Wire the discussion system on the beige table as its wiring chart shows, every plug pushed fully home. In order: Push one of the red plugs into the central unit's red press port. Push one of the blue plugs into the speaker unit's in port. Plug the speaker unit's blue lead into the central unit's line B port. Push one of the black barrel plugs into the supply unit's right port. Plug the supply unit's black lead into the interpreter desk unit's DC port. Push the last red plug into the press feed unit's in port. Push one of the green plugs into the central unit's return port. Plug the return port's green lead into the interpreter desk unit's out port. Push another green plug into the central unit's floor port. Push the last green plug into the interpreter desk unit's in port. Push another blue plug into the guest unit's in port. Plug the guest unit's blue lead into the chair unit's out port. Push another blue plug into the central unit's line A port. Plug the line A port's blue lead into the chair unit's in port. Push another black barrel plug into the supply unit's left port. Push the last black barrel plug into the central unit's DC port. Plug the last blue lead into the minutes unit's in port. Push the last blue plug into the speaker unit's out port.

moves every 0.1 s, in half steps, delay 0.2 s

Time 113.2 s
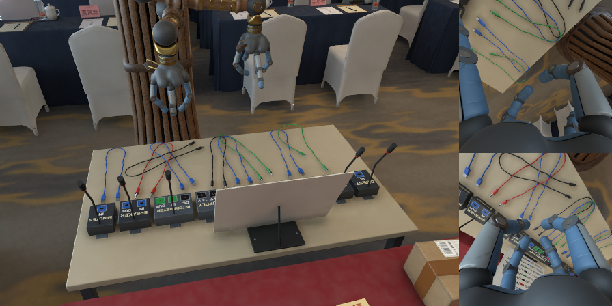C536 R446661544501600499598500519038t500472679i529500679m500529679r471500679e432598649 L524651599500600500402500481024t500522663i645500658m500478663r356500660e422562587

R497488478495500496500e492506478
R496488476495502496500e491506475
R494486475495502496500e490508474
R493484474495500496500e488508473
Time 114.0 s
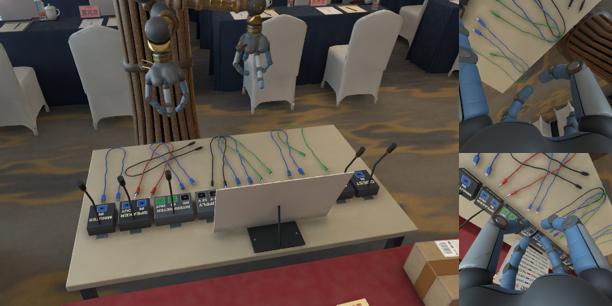C536 R445655532505600492598497519038t500472679i529500679m500529679r471500679e427601641 L524651599500600500402500481024t500522663i645500658m500478663r356500660e422562587

R492484471495498496500e479510468
R491484470495498496500e478512467
R490484471494498495500e476514469
R488486473494498495500e475514470
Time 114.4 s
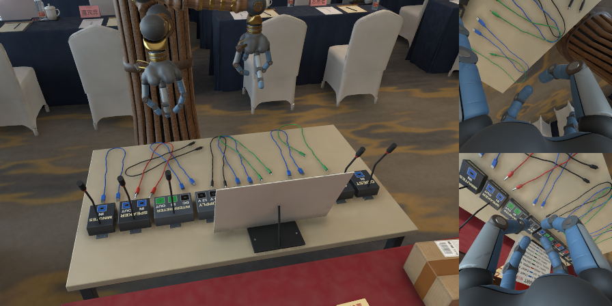C536 R443652525508599489598495521038t500472679i529500679m500529679r471500679e423604635 L524651599500600500402500481024t500522663i645500658m500478663r356500660e422562587

R489488476495498496500e474512469
R490488477495498496500e471512469
R489490479497496495500e468514470
R489492479497496495500e468514470
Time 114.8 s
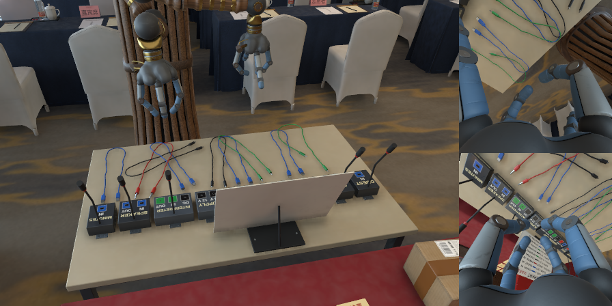C536 R442649519510598485597494522038t500472679i529500679m500529679r471500679e417607629 L523651599500600500402500481024t500522663i645500658m500478663r356500660e422562587

R489492481497496495500e467512471
R491492483497496495500e467512471
R492492484497496495500e467512471
R494492485498496493500e468510472
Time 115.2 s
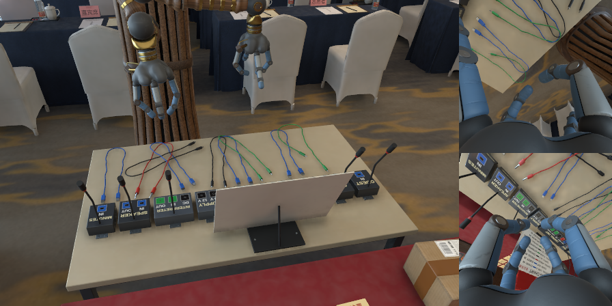C536 R440648515513598484596491525038t500472679i529500679m500529679r471500679e411610625 L523651599500600500402500481024t500522663i645500658m500478663r356500660e422562587

R495490483496496492500e467508474
R497490485496498492500e467508474
R500488484497498490500e468506472
R502486484496498489500e468506472
